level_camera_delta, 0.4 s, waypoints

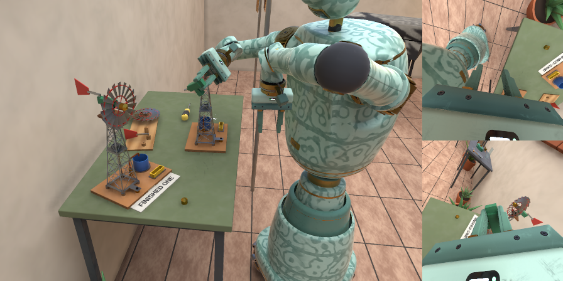R -32 371 982, -48 28 -83, -58 -82 5, 23. L 176 463 851, 4 100 4, -100 4 9, 43. Base. Camera 729, 0 51 86, 100 0 0

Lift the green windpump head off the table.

R502567447500492535477 L428460495499446495500 B500500500
